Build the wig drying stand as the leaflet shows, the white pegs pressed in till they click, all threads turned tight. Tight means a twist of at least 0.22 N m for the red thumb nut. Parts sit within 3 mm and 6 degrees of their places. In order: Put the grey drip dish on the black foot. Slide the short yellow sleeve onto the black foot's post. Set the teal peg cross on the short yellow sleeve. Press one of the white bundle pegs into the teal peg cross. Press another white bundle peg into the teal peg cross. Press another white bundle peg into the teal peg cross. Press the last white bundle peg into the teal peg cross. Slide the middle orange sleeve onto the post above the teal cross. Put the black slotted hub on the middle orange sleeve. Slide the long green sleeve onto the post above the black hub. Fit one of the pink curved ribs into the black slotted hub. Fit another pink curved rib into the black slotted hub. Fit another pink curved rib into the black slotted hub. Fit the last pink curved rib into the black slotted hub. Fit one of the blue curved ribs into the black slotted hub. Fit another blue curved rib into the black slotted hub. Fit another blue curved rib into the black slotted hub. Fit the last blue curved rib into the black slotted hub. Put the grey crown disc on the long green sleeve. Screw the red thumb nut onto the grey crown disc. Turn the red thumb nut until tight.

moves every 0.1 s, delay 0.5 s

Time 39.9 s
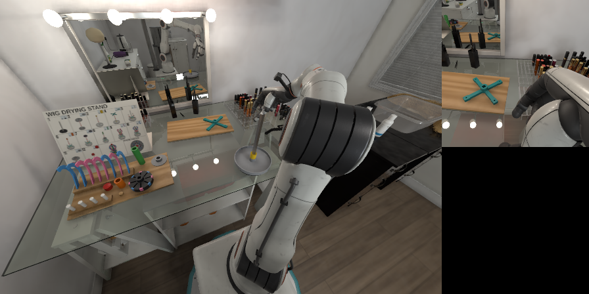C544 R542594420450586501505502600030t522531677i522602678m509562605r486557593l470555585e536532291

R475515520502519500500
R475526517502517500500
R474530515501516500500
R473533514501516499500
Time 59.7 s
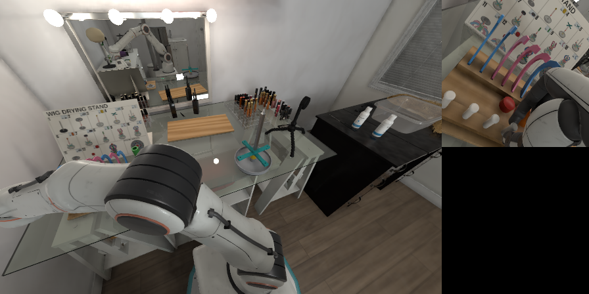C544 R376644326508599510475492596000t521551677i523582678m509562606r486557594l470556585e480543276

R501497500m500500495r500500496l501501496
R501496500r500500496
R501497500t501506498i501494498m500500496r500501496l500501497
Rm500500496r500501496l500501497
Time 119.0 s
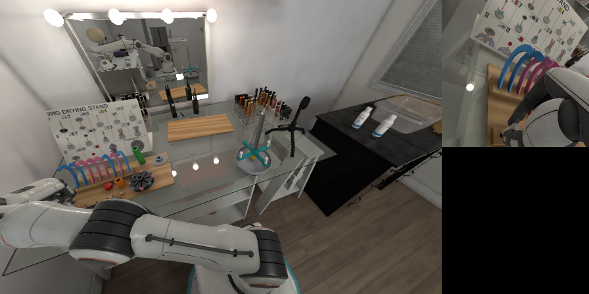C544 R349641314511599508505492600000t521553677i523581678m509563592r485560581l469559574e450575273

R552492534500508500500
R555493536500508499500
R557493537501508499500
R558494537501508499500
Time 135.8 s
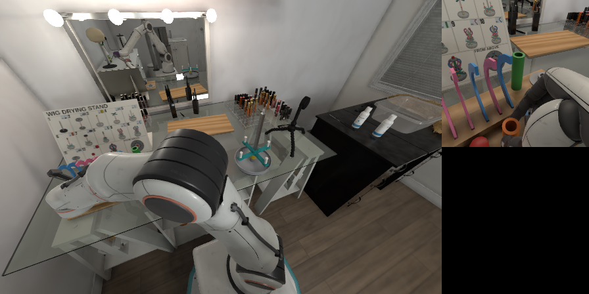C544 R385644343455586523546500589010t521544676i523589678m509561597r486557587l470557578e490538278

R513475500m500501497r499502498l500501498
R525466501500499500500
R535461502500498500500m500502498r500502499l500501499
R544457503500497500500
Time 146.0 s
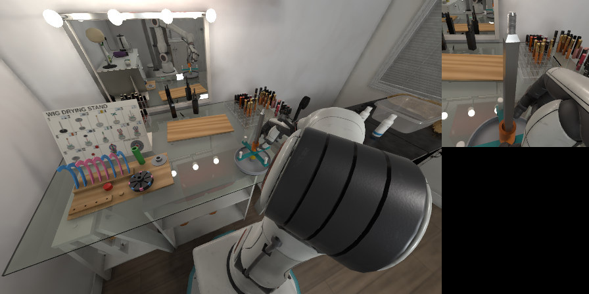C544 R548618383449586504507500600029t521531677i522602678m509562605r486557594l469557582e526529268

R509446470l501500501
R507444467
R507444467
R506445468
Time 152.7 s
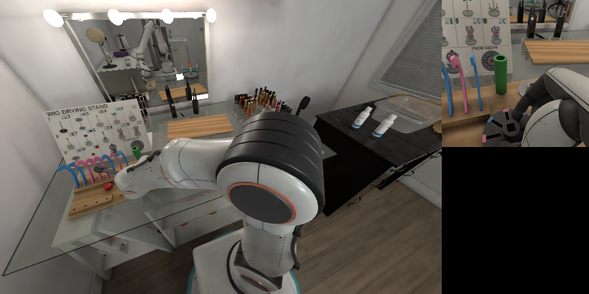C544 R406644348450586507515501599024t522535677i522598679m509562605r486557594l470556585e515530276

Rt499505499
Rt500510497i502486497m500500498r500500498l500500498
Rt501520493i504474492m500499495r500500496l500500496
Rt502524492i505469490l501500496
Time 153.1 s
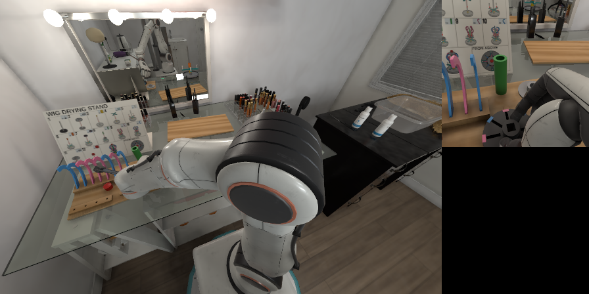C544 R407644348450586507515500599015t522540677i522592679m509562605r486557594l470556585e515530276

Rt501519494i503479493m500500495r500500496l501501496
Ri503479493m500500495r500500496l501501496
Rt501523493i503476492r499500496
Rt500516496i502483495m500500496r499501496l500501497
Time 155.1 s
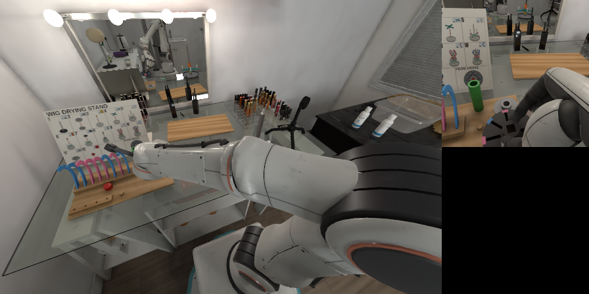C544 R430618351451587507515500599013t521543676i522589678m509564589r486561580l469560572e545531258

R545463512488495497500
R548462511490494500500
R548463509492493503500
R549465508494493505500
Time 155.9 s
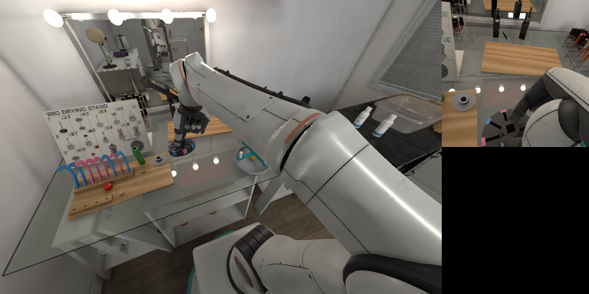C544 R466588358464591479509526596013t521543676i523588679m509564589r486561580l469560572e538533247

R555461501505501505500
R556460499507502503500
R555460497509504502500
R554461497510505501500
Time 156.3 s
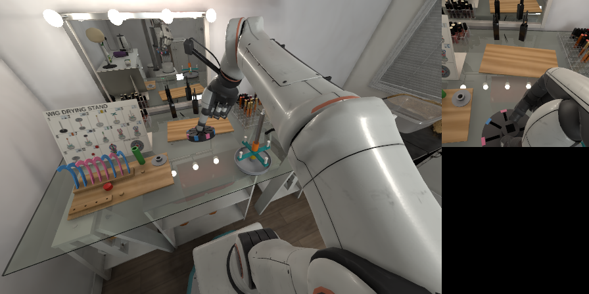C544 R488572360457586473498529596013t522542676i523588679m509564589r486561580l469560572e528533244

R552466499511507499500t506531489
R550474502511508498500
R548488510508505498500
R548503520
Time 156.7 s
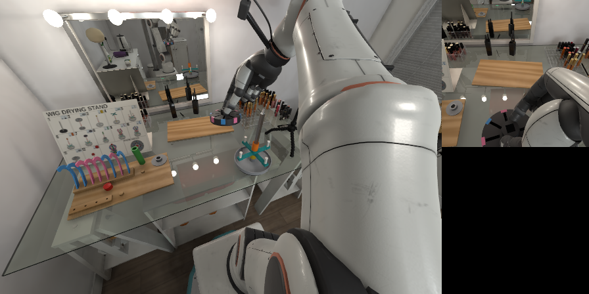C544 R512554361450585483498519598013t522542676i523588679m509564589r486561580l469560572e518532246

R548519529
R548530533
R542532531500500500500
R536528527
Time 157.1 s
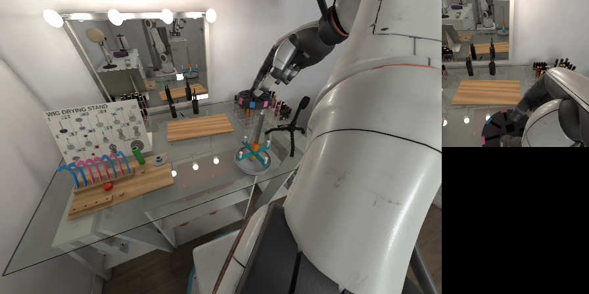C544 R534541362450586503508501600012t524543676i523589679m509564589r486561580l469560572e514532252

R527521520t504530490i504469488
R517514513500500500500
R508506506
R503501502
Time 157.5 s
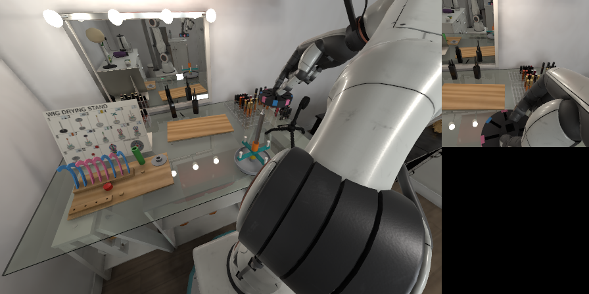C544 R554550374450587504508500600012t524543676i523589679m509564589r486561580l469560572e524529266

hold
hold
hold
hold
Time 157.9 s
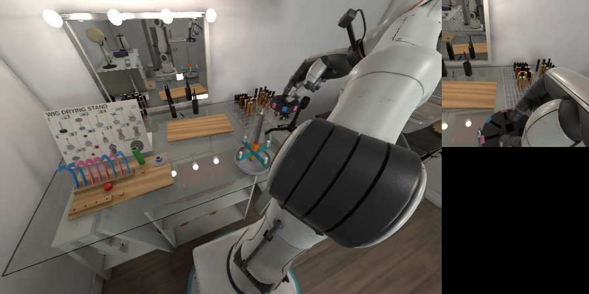C544 R564558382449586503507501600012t524543676i524589679m509564589r486561580l469560572e530529273

R499499499
R498500499
hold
hold
hold
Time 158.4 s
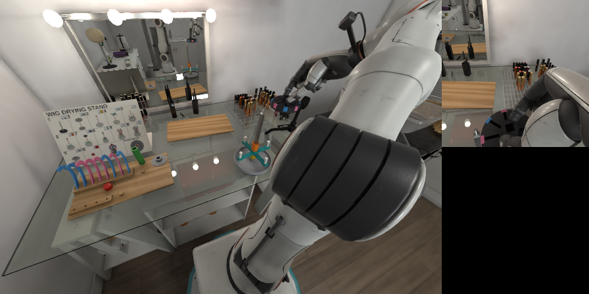C544 R565559382450586504508500600012t524543676i524589679m509564589r486561580l469560572e530529273

R496499500
R492499500501500500500
R485498500
R478498500501501500500
R473498500
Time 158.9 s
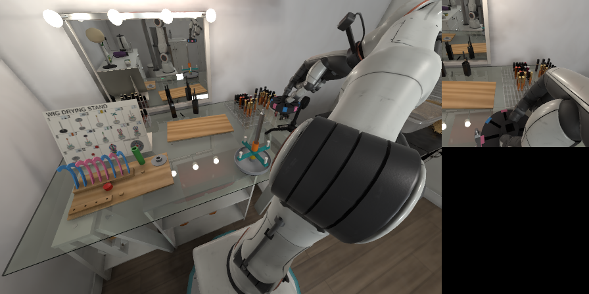C544 R564559382450586504508500600012t524543676i524589679m509564589r486561580l469560572e529529272

R471499500501501500500
R475500501
R481502501
R489505500
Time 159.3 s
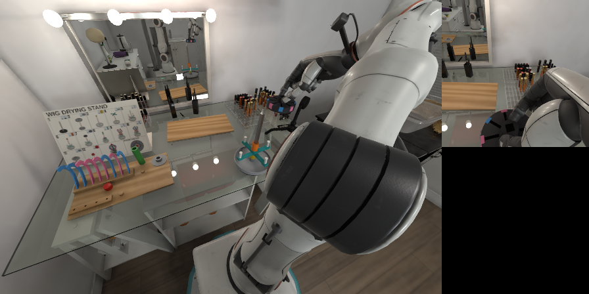C544 R558559383450586505508499600012t524543676i524589679m509564589r486561580l469560572e526529269

R494508500
R498510500
R500511499
R500511499
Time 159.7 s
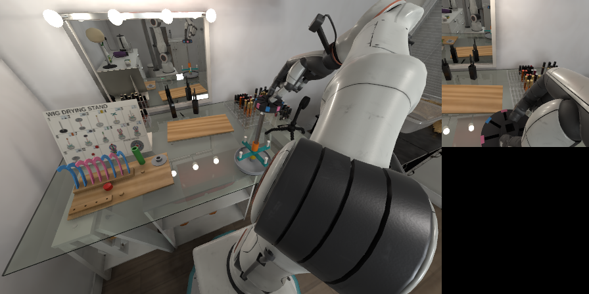C544 R547559383450587506509498600012t524543676i524589679m509564589r486561580l469560572e522529263

R500512500
R501515500
R500519500
R500526500
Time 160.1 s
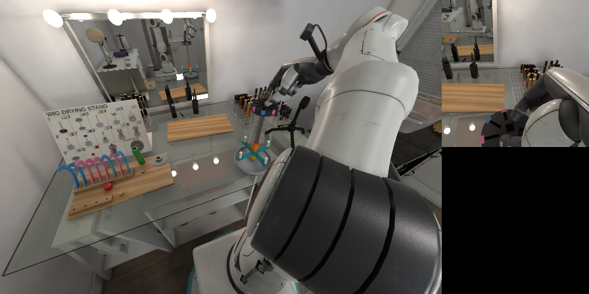C544 R546564383450586506509498600012t524543676i524589679m509564589r486561580l469560572e521529261

R500532500
R500537500
R500541500
R500542500
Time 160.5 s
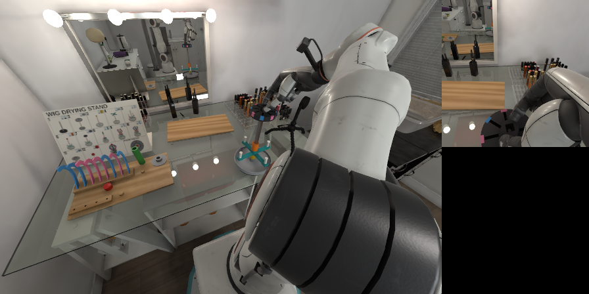C544 R546571383450586506509498600012t524543676i524589679m509564589r486561580l469560572e521529261

R501539500
R501536500
R501531500
R500522500
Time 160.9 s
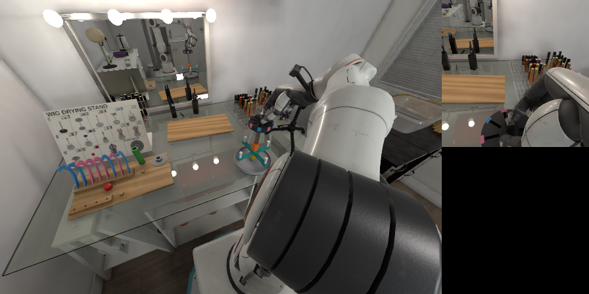C544 R545587383450586506509499600012t524543676i524589679m509564589r486561580l469560572e521529260

R500514500
R501507500
R501504500
hold
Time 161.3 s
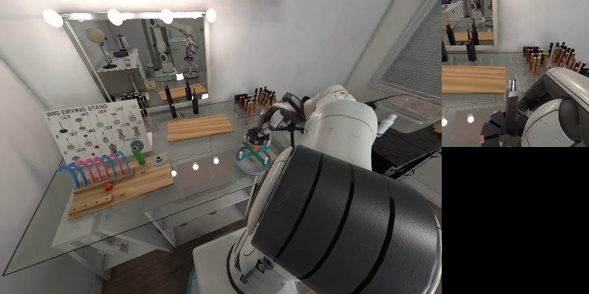C544 R546603383450586506509499600012t525543676i524589679m509564589r486561580l469560572e522529262

hold
hold
Rt503523493i502476491
Rt501508498i500492498
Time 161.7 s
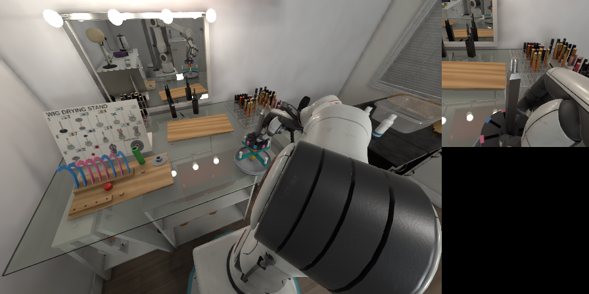C544 R546608383450586506509498600013t525543676i524589679m509564589r486561580l469560572e523529263

Rt500499500i500501500
Rt499499500
Rt499499500i500502500
Rt500499500i500502500
Rt500496500i500507500m500499502r500499502l500499502
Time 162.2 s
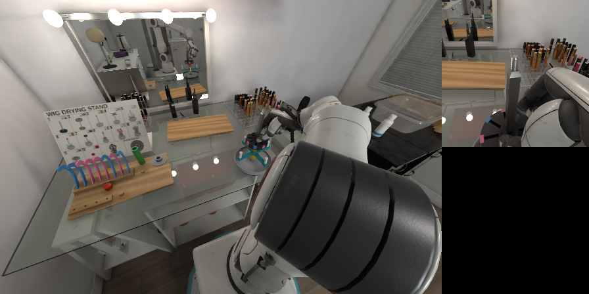C544 R546608383450586506509498600013t526542677i524588678m509564589r486561580l469560572e523529263

Rt498489499i499511499m500499508r500500505l500500504
Rt497492500i498508500m500497511r500499506l500498505
Rt497496500i498504500m500498511r500495506l501497508
Ri499501500m499499508r500496506l501498505
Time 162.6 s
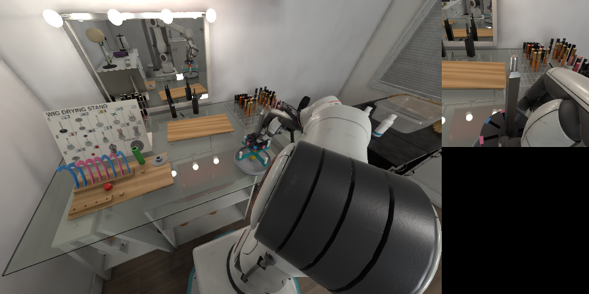C544 R546608383450586506509498600017t525539677i524591679m509564589r486561580l469560572e522529263

R503497499t499501500m500500503r500499506l501500504
R508494499m500501503r500501505l501500502
R515489498m500501502r500500503l500500502
R521486494r500500502l500499502
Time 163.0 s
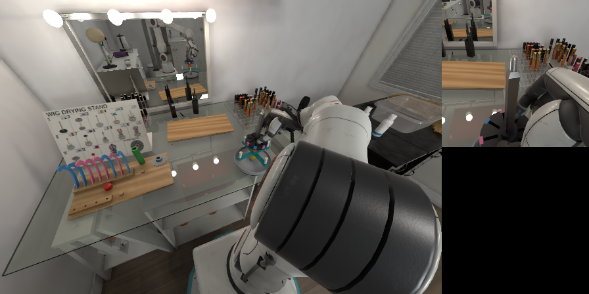C544 R546608383450586506509498600030t523531677i522601678m509562599r486560585l468558577e522529263

R522485485
R519486474l501499501
R513490458
R506495447
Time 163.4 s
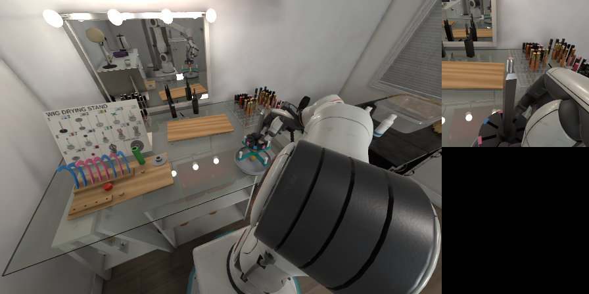C544 R548606383450586506509498600029t522531677i522602678m509561604r486557592l469557582e523529264

R495499448498498501500
R483501455497496503500
R469503471494492507500
R457503487492488510500
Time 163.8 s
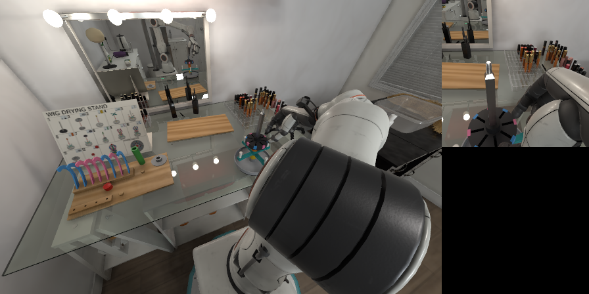C544 R557600374450586507510498600029t522531677i522602678m509562605r486557593l469556584e518530261

R447503500490487510500
R440503506489488508500
R436502508488489505500
R436501508489491503500
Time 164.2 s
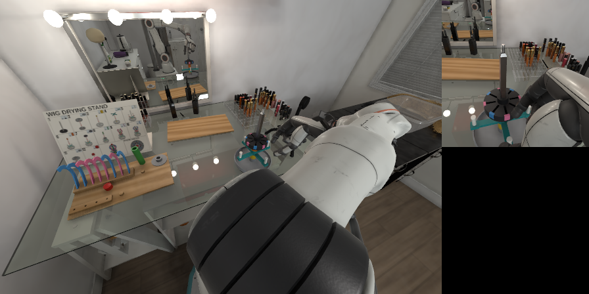C544 R553599354447585505507498600029t521531677i522602678m509562605r486557593l470556584e507532255

R440499507490494499500
R444499506491496495500
R447498505492498493500
R449498504494501491500
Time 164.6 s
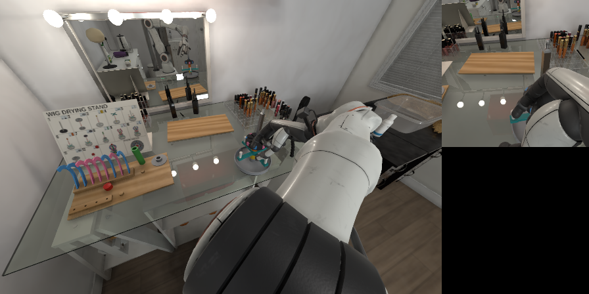C544 R529600352439577483489513598029t521531677i522602678m509562605r486557593l470556584e513532250

R453498503497504490500
R455498503499505489500
R457500503501506489500
R458503503504507490500
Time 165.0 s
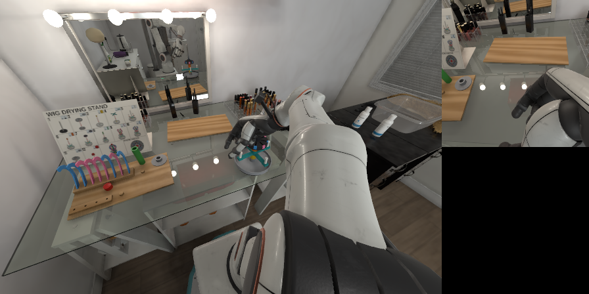C544 R504600354445575464481530593029t521531677i522602678m509562605r486557593l470556584e522532247

R458503503508508491500
R457504503510509492500
R457507505512509496500
R458510507515508501500
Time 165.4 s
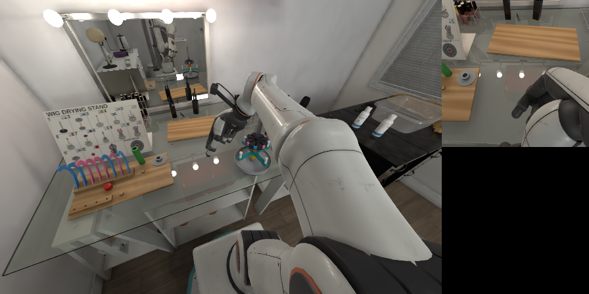C544 R484600355457582461491539592029t521531677i522602678m509562605r486557593l470556584e531532246

R458511507516506505500
R461511505515504509500
R465511505515502512500
R466511506514501512500
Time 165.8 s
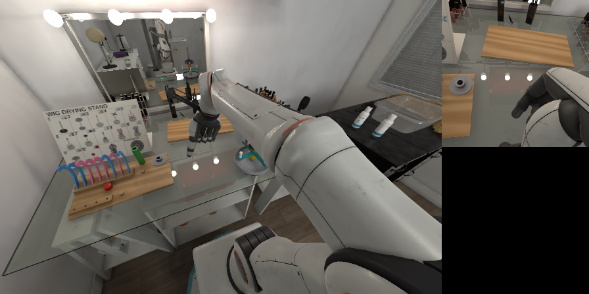C544 R466603357466591475507529596029t521531677i522602678m509562605r486557593l470556584e539532249

R456513511508500508500
R443516518
R438517523500501501500
R438516524
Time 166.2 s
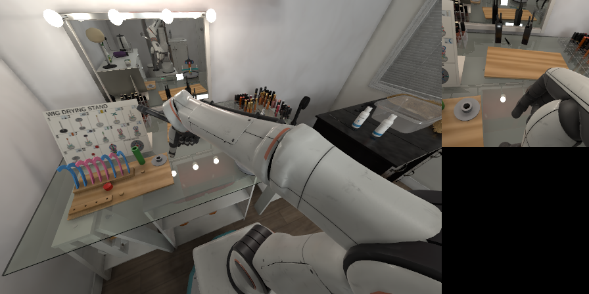C544 R449608362459591499514508599029t521531677i522602678m509562605r486557593l470556584e543532252

R446514521
R454512518501501502500
R468508512
R480504507
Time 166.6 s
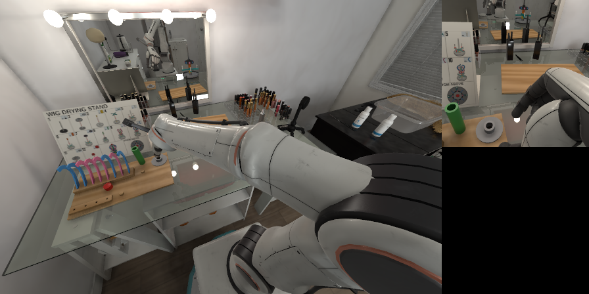C544 R427614368451587507514500599029t521531677i522602678m509562605r486557593l470556584e530529268

R492501503
hold
hold
hold
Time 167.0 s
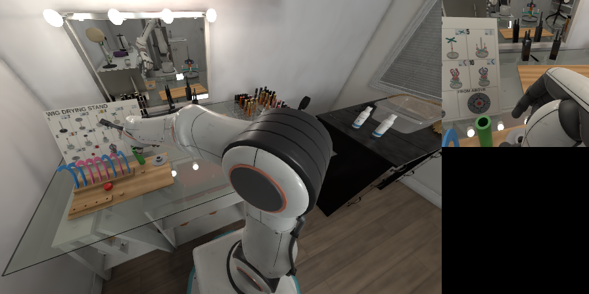C544 R405621377452587507515500599029t521531677i522602678m509562605r486557593l470556584e513531281

R501499500
R502498500
hold
R502498500
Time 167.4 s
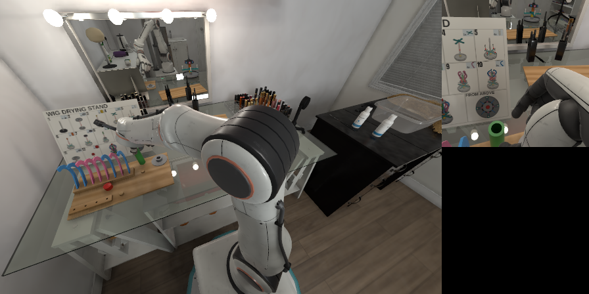C544 R401622378451587508516500599029t521531677i522602678m509562605r486557593l470556584e511531282

hold
hold
R499501500
R496504501
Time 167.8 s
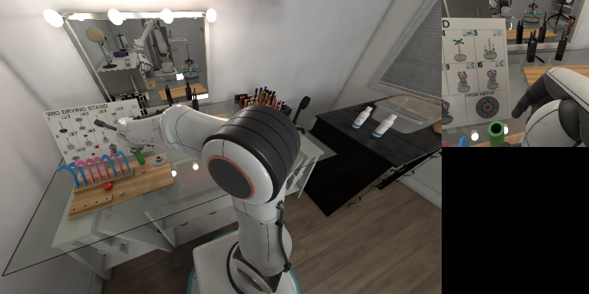C544 R402622378451587508516500599029t521531677i522602678m509562605r486557593l470556584e511531282

R493508501
R490510501
R489512501
R490512502
R493511502
R497508500
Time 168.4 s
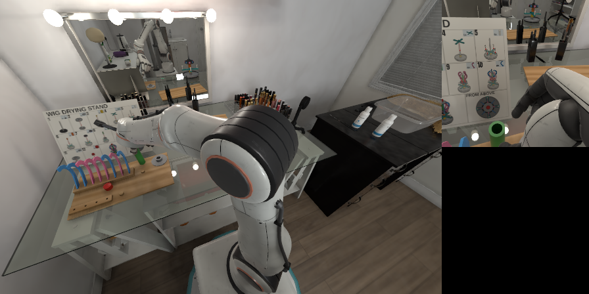C544 R400623379451587508516500599029t521531677i522602678m509562605r486557593l470556584e509532283

R499505500
R500503500
hold
hold
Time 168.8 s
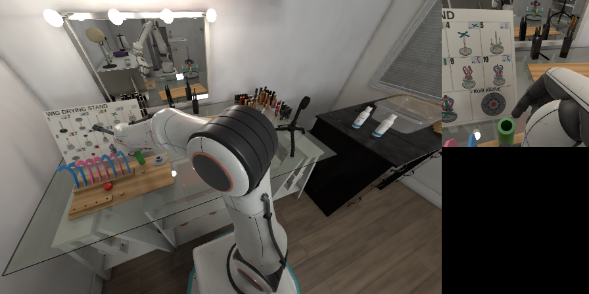C544 R395629379451587508516500599029t521531677i522602678m509562605r486557593l470556584e504534286

hold
Rt500505500i499494500
R501499500499500500500
Rt500505500i500494500
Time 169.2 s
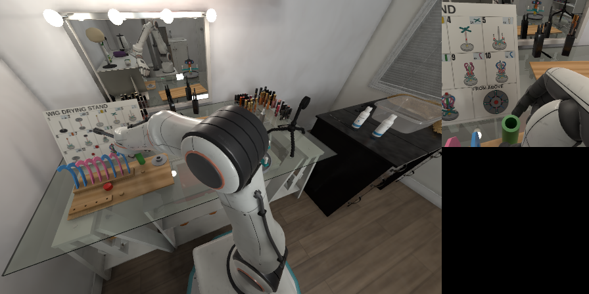C544 R394631380451587508516500599029t521531677i522602678m509562605r486557593l470556584e503534287

Rt500504500i500493500
Rt500504500i500494500
Rt500504500i500493500
Rt500504500i501493500
Rt499500500i500497500
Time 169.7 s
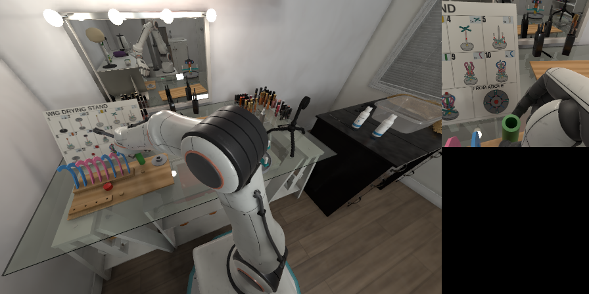C544 R394631380451587507516501599022t522536677i521597678m509562605r486557593l470556584e503534287

Rt501511497i502488496m500500498r500500498l500500499
Rt502523493i503478492m500499495r500500496l501500496
Rt503532489i505470488r500500496
Rm500500495r500500496l501501496
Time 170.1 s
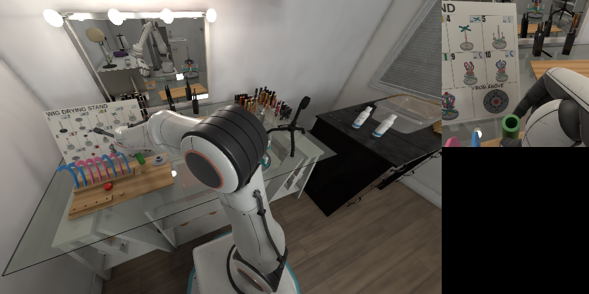C544 R394631380451587507516501599015t522540677i522590679m509562605r486557593l470556584e503534287

Rt503531490i505470489m500500495r500500496l501501496
Rt504530490i505470488r500500496
Rt505530490m500500496r500501496l500501497
Rm500500496r500501496l500501497
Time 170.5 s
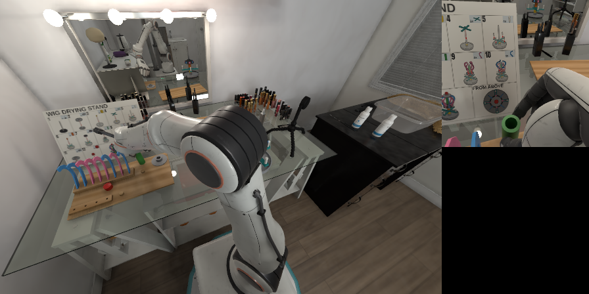C544 R394632380451587507516501599012t521541676i522588678m509561601r486557590l470556581e503534287

hold
R501496499m500500496r499501496l500501497
R502493499
R505487499t506530490m500501497r499502498l500501498
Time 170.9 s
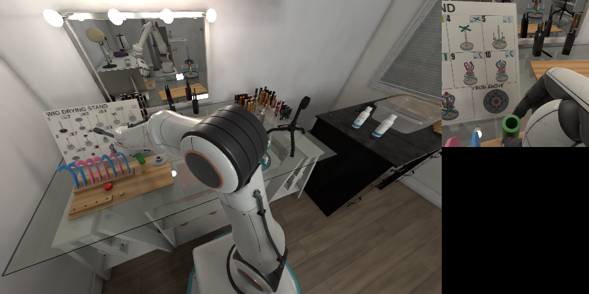C544 R394631380451587507516501599012t520542676i523588678m509562596r486557585l470557577e503534287

R512480499
R524473498m500502498r500502499l500501499
R537470496
R548469495
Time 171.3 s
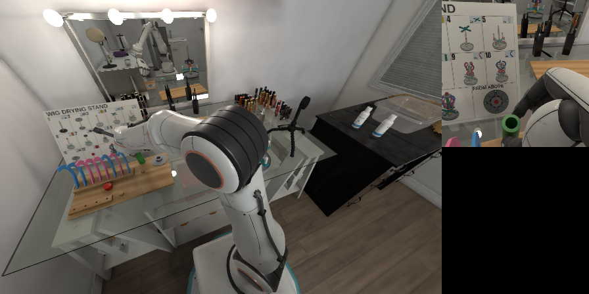C544 R394630379451587507516501599012t520542676i523588678m509562591r486558581l469558573e503534287

R557470494
R563470494
R563471494500500499500
R564470494
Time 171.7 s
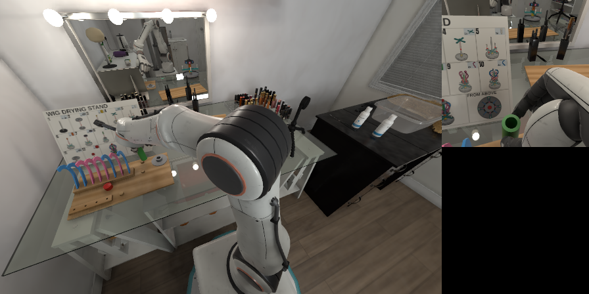C544 R404620379450586508516500599013t521542676i523588678m509564589r486560580l469560572e513531281

R563470494
R561471496498500498500
R558472500494500496500
R556473502491499495500t507530490r499501499
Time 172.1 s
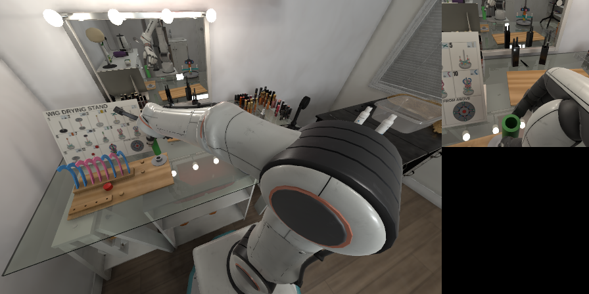C544 R430607377450586508516500599013t521542676i523588678m509564589r486560580l469560572e531529266

R557472502490497495500
R558471500491495497500
R560470499492495500500
R561471498494496501500
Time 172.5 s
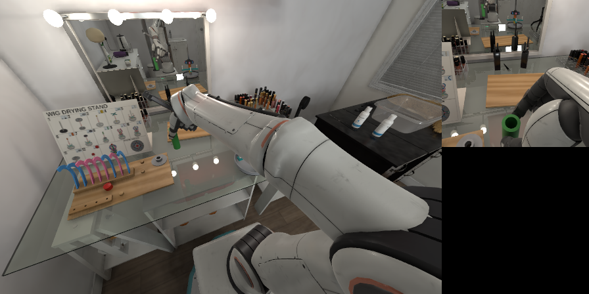C544 R456594375451587505516503599013t521542676i523588678m509564589r486560580l469560572e539532250

R563471497497497502500
R563472495500498502500
R564471493502500502500
R564471492504501502500
